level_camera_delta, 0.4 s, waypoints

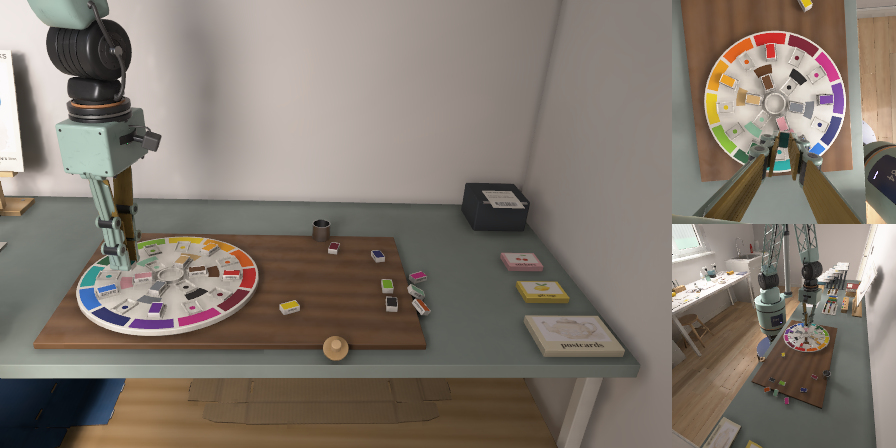R -341 487 828, 2 100 -1, -16 0 -99, 18. Base. Camera 566, 2 45 89, 100 -5 0

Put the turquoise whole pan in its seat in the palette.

R466511511501477502494 B500500500
